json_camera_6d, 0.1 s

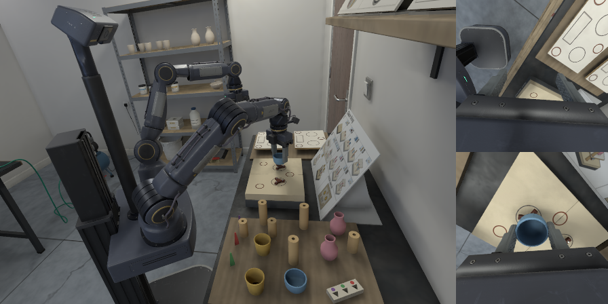R 221 22 1074, 12 89 44, 54 31 -78, 53. L 57 -181 1259, 15 92 35, 95 -23 19, 90. Base. Camera 644, -12 -89 -45
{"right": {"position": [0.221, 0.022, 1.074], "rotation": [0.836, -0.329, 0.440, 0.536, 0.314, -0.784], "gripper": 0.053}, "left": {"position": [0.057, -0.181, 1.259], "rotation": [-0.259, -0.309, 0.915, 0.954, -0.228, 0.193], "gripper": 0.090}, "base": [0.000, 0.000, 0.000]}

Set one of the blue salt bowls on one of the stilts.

{"right": {"position": [0.221, 0.019, 1.082], "rotation": [0.831, -0.331, 0.447, 0.544, 0.318, -0.776], "gripper": 0.045}, "left": {"position": [0.057, -0.181, 1.259], "rotation": [-0.259, -0.310, 0.915, 0.954, -0.228, 0.193], "gripper": 0.090}, "base": [0.000, 0.000, 0.001]}
